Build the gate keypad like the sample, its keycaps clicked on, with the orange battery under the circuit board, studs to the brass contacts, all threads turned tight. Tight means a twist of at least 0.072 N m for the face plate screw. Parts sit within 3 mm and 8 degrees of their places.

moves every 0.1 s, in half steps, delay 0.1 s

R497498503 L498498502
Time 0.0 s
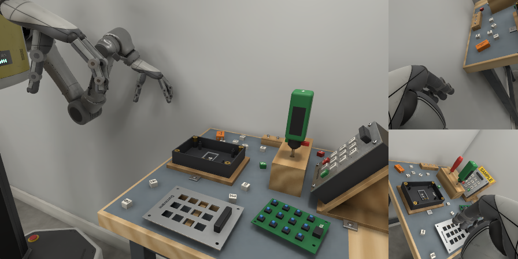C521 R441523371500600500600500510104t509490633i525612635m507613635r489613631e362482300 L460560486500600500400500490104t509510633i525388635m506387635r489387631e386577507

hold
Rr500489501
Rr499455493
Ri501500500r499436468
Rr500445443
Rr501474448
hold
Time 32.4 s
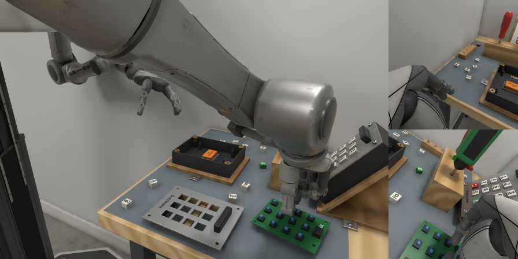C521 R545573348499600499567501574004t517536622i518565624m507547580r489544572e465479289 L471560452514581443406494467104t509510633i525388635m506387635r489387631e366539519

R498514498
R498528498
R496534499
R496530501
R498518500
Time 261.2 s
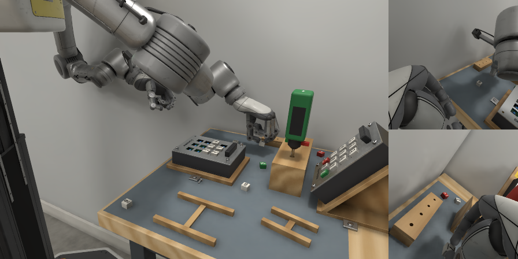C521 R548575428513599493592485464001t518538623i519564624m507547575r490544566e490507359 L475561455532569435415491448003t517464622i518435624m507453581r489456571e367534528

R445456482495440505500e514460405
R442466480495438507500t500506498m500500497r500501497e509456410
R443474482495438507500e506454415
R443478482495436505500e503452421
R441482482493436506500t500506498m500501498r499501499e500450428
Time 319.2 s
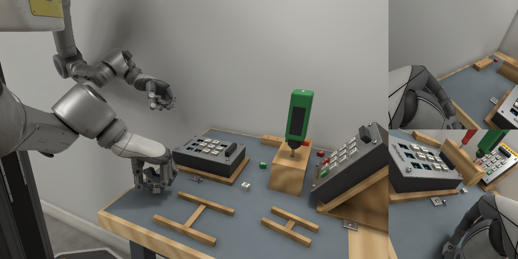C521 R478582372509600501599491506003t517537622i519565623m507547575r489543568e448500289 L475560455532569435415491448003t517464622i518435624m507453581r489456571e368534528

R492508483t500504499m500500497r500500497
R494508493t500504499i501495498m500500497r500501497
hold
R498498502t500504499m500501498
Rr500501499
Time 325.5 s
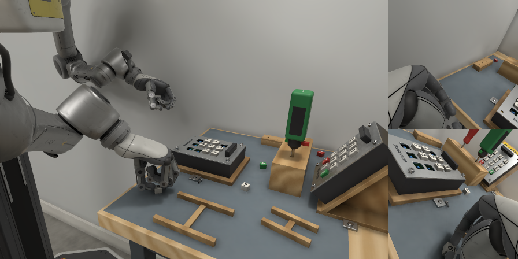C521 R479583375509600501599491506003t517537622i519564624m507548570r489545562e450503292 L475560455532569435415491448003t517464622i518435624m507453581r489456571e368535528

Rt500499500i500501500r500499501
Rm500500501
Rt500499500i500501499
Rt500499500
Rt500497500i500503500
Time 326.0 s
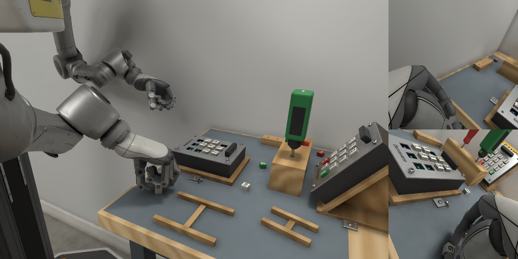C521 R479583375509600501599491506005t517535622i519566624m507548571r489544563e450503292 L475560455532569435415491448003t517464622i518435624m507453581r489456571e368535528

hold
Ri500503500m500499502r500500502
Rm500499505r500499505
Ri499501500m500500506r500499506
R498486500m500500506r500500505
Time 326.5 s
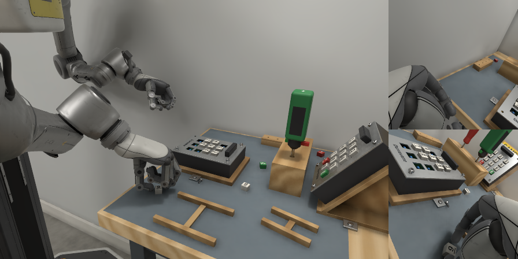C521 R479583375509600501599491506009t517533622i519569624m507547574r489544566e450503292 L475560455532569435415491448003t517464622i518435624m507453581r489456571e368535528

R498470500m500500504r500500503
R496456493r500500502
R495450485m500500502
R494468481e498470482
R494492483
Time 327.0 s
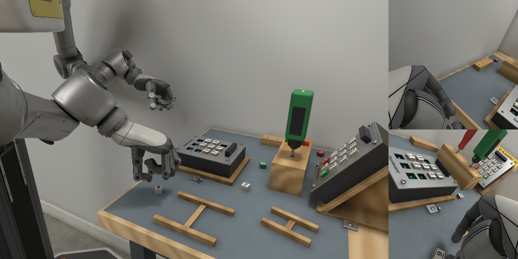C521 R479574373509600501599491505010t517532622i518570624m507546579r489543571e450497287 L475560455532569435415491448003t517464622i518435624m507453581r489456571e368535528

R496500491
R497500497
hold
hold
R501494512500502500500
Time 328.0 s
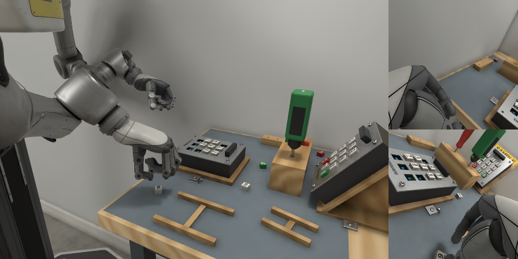C521 R480576375508600501600492502008t517533622i518569624m507546580r489543571e450501290 L475561455532569435415491448003t517464622i518435624m507453581r489456571e368535528

hold
hold
R498510500500498500500
R498524500e505502505
R498528500500498500500
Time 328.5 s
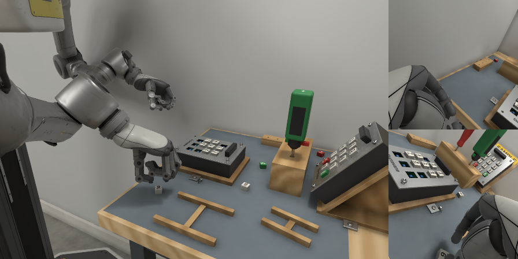C521 R480579375509600500600491502008t517533622i518568624m507546580r489543571e450502291 L475560455532569435415491448003t517464622i518435624m507453581r489456571e368535528

R500526500
R498516500
hold
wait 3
Rt501503500i501496500
Rt501505500i501495500
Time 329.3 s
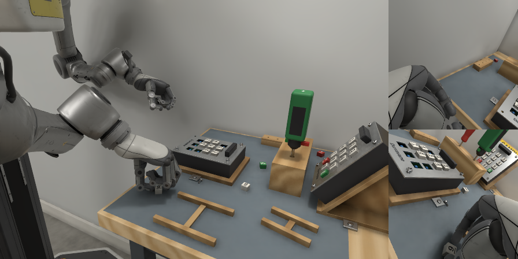C521 R480583375509600500600491503008t517533622i518568624m507546580r489543571e450503292 L475560455532569435415491448003t517464622i518435624m507453581r489456571e368534528

Ri501495500
Rt500502500
Rt500502499i500497498m500501499
Rt500504498i500494497m500500497r500500497
R498496502m500500496
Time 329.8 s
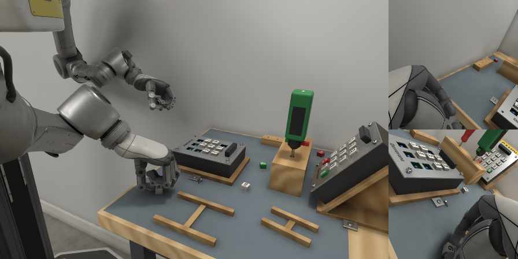C521 R480583375509600500600491503003t517536622i519564624m507547579r489543570e450503292 L475560455532569435415491448003t517464622i518435624m507453581r489456571e368534528

R502490508t500505499r500500497
R506488519t500505499i501495498m500500497r500500497
R513492532m500500497r500500497
R514500534m500500497r500500497
R507506523m500500497r500501497
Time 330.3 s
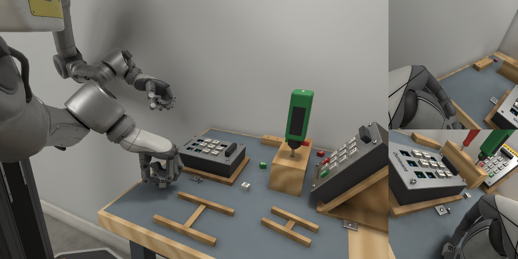C521 R482582380509600501600491503003t517537622i519564624m507547574r489543566e452505295 L475560455533569435415491448003t517464622i518435624m507453581r489456571e368534528

R502506510
R498504502t500505498m500501497r500501498
hold
Rt500505498m500501498r500501499
hold
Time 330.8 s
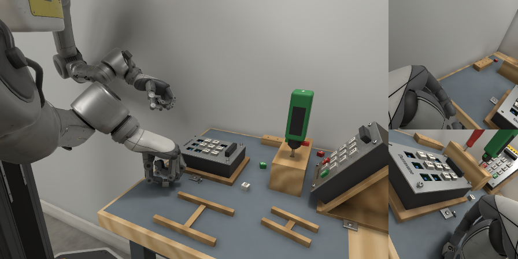C521 R483583382509600501600491503003t517537622i519564624m507548570r489545563e453508297 L475560455533569435415491448003t517464622i518435624m507453581r489456571e368534528

Rt500503499i500498499
Rt500500501i500499500m500500501r500499500
R498498500t500499500i500501500
hold
Rt500499499i500501499
Rt500499500i500501500
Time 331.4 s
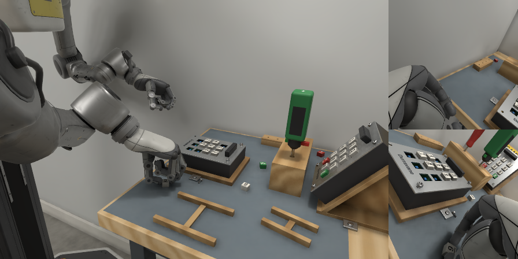C521 R483583382509600500600491503005t517535622i519565624m507548570r489544562e453508297 L475560455532569435415491448003t517464622i518435624m507453581r489456571e368534528

Rt500496500i500504500
Ri500503500
Rt500498500m500499503r500500503
Rm500499506r500499506
R498492500m500500506r500499506
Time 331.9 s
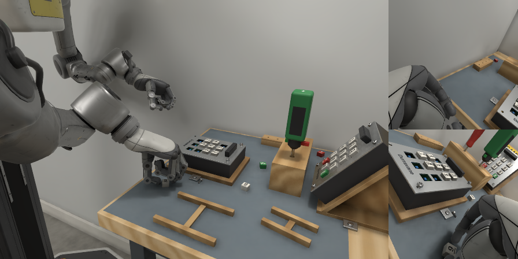C521 R483583382509600500600491503010t517532622i519569624m507548571r489544563e453508297 L475560455532569435415491448003t517464622i518435624m507453581r489456571e368534528

R498478500i499501500m500500506r500500505e512488497
R497462497r500500503
R495450489r500500502
R494458483m500500502r500500502
R492480481r500500501
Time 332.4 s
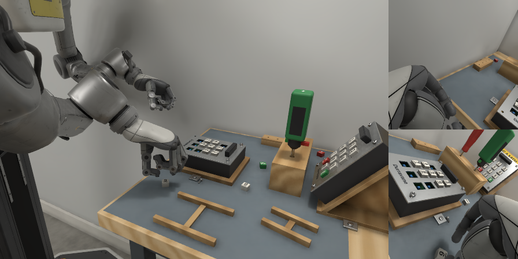C521 R482575380509600501600491503010t517532622i518570624m507547579r489543570e454503294 L475560455532569435415491448003t517464622i518435624m507453581r489456571e368534528

R495498485
R496502493
hold
hold
R503492512500492500500
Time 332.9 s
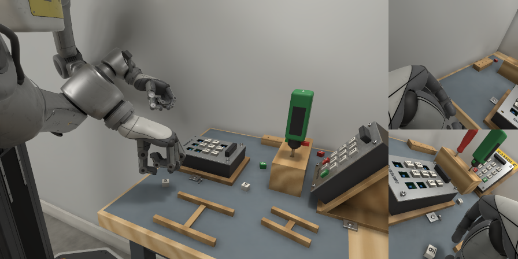C521 R482574378509600501600491503010t517532622i518570624m507547580r489543571e453501292 L475560455532569435415491448003t517464622i518435624m507453581r489456571e368534528

R505492521500486500500
R503508522500484500500
R502524516500484500500e512500508
R500518508e509498504
R498506502
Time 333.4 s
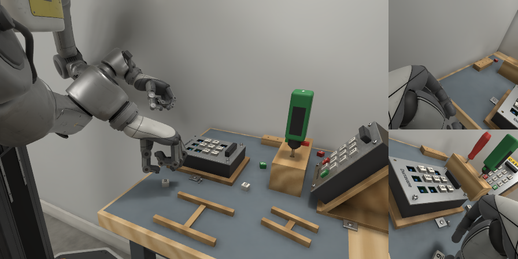C521 R483576382509600501599491514010t517532622i518570624m507547580r489543571e455501294 L475561455532569435415491448003t517464622i518435624m507453581r489456571e368535528

hold
hold
R498510500500498500500
R498524500500496500500
R498528500
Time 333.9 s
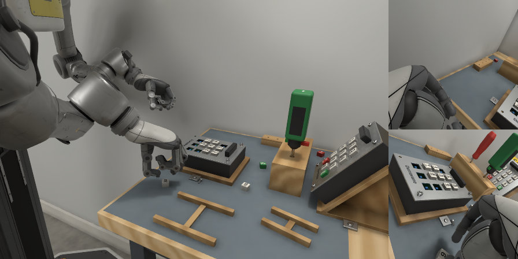C521 R483578382508600501598491516010t517532622i518570624m507547580r489543571e455501294 L475560455532569435415491448003t517464622i518435624m507453581r489456571e368534528

R500526500
R498516500
hold
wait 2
Rt500503500i500497500
Rt501504500i501495500
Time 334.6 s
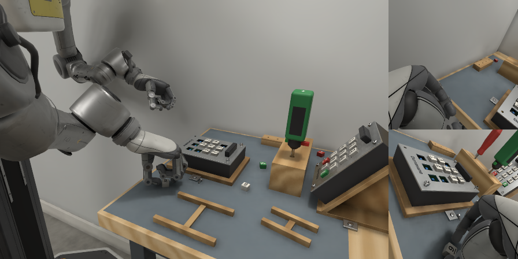C521 R483583382508600502598491517010t517532622i518570624m507547580r489543571e454503295 L475560455532569435415491448003t517464622i519435624m507453581r489456571e368534528

Rt501504500
Rt501504500i501495500
Rt500504500i500495500
Rt500501500i500499499
Rt500503499i500496498m500500498r500500498
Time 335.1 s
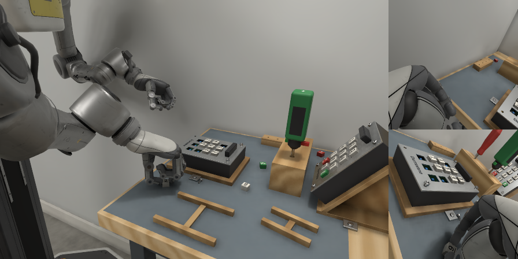C521 R483583382508600502598491517003t517536622i519565625m507547580r489543571e454503295 L475560455532569435415491448003t517464622i518435624m507453581r489456571e368534528

Rt500504498i501496497m500500496r500500497
R497496497t500505498i501495498r500500497
R496490493m500500496r500500497
R490488484t500505499m500500497r500500497e499482486
R483494469t500505499m500500497r500500497
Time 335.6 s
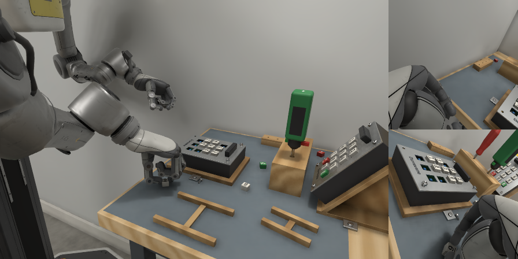C521 R483582381508600502598491517003t517537622i519564623m507547575r489544567e454503294 L475560455532569435415491448003t517464622i518435624m507453581r489456571e368534528

R482500467t500505499m500500497r500500497
R487506478
R494508491t500505498m500500497r500501498
hold
hold
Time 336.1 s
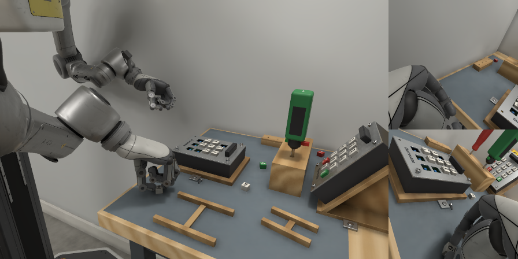C521 R480583375509600502598491517002t517537622i519564623m507547571r489544563e451499290 L475560455532569435415491448003t517464622i518435624m507453581r489456571e368534528

Rt500504499m500501499r500501499
hold
Rt500502499i500498499
Rt500500499i500500501m500499501r500499501
Rt500499500i500501500
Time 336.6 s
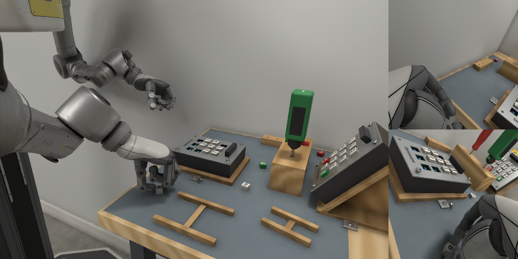C521 R480583375508600502598491517003t517537622i519564623m507548570r489545562e451499290 L475560455532569435415491448003t517464622i518435624m507453581r489456571e368534528

hold
Rt500499500i500501499
Rt500499500i500502500
Rt499495500i499505500
Rt499496500i499504500m500500501
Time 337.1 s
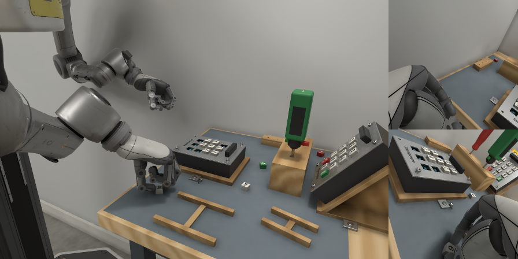C521 R480583375508600502598491517006t517535622i519567624m507547571r489544563e451499290 L475560455532569435415491448003t517464622i518435624m507453581r489456571e368534528

Rm500500505r500500504
Rm500500507r500499506
R498490500m500500507r500499506
R498478500r500500504
R499464496m499501503
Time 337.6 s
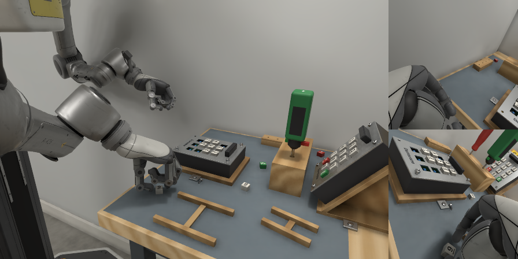C521 R480582375508600502598491517011t517531622i518570623m507546578r489543569e451499290 L475560455532569435415491448003t517464622i518435624m507453581r489456571e368534528

R497450488e504466483
R496456482r500500501e502462481
R496480482
R497498486
hold
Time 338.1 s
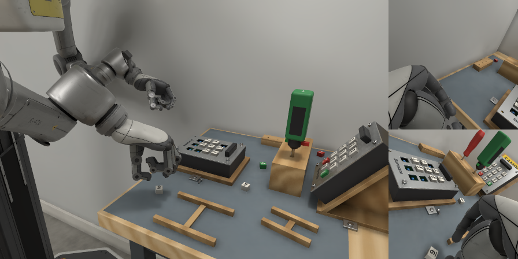C521 R480573371508600502598491517012t517531622i518571624m506547580r489544571e451491285 L475560455532569435415491448003t517464622i518435624m507453581r489456571e368534528

hold
R498498500
hold
R497496507500504500500
R500492516500510500500t501505499i501495499m500500499r500500499
R501500522500514500500t500501500i500499500m500500501r500499500
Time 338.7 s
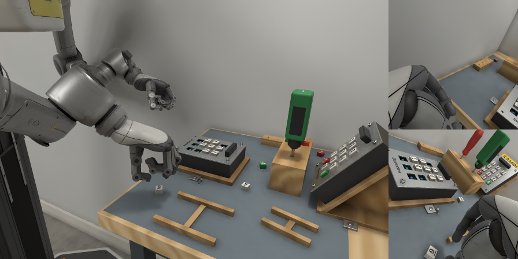C521 R480573371508600502599492514012t517531622i518571624m506547580r489544571e450492285 L475560455532569435415491448003t517464622i518435624m507453581r489456571e368534528

R500518520500516500500t500503499i500497499m501500500r500500499
R499522515500514498500t500499501i500500501m500500501r500500501
R497512507
hold
hold
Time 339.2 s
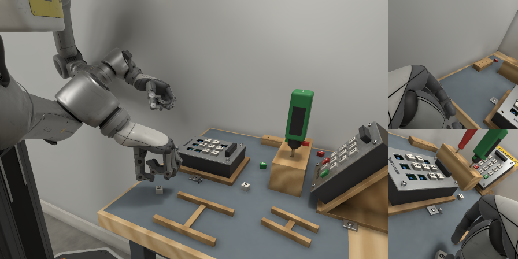C521 R480577375509600501600491504009t517533622i518569624m507547580r489543572e450500290 L475560455532569435415491448003t517464622i518435624m507453581r489456571e368534528

hold
R498510500
R500524500498500500500e506508507
R498528500
R498526500
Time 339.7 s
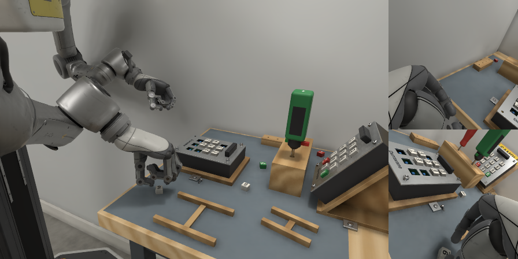C521 R480580375509600500600491504009t517533623i518569624m506547580r489543572e451501291 L475560455533569435415491448003t517464622i518435624m507453581r489456571e368534528

R498516500
hold
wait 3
Rt501504500i500496500
Rt501506500i500494500
hold
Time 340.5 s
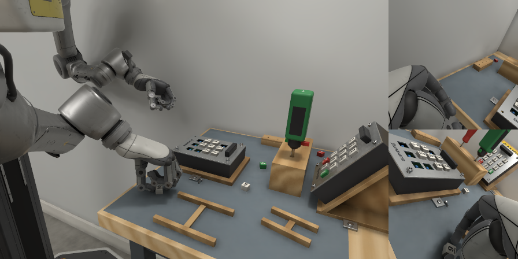C521 R480583375509600500600491504006t517535623i518567624m506547580r489543572e450503292 L475560455532569435415491448003t517464622i518435624m507453581r489456571e368535528

Ri500499499
Rt500503499i501496498m500500499r500500499
Rt500505498i501493497m500500497r500500497
R496496499t500505498i501493497
R493490495t501506498m500500496r500500497
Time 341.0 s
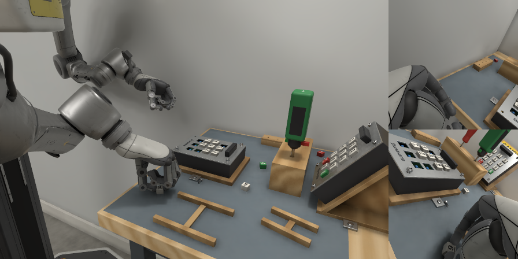C521 R480583375509600500600491504003t517537623i519565624m507547578r489544570e450503292 L475560455532569435415491448003t517464622i518435624m507453581r489456571e368535528

R486488485m500500497r500500497
R475492473m500500497r500500497
R475500473t500506498m500500497r500500497
R482508484
R492508492t500506498m500500497r500501497
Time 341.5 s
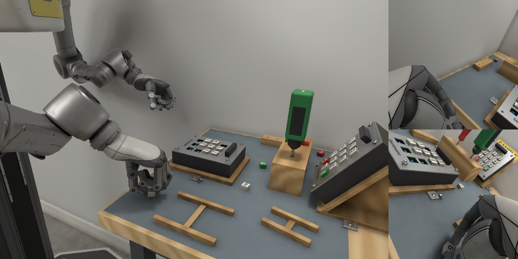C521 R476582370509600500600491504002t517537622i519564624m507547573r489544565e447500288 L475560455533569435415491448003t517464622i518435624m507453581r489456571e368535528

hold
R498500500
Rt500506498m500501498r500501499
hold
Rt500503499i500497499m500500499
Rt500500501i500499500m500499501r500499500
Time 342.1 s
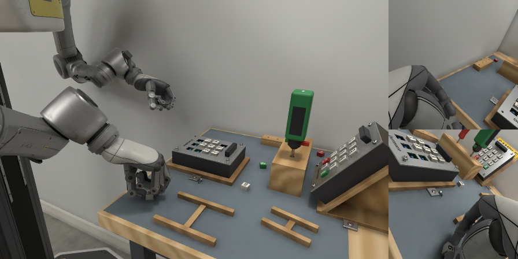C521 R475583369509600500600491504003t517537622i518564624m507548570r489545562e446500288 L475560455532569435415491448003t517464622i518435624m507453581r489456571e368535528

Rt500499500i500501500
hold
Rt500499499i500501499
Rt500499500i500501500
Rt499496500i499504500
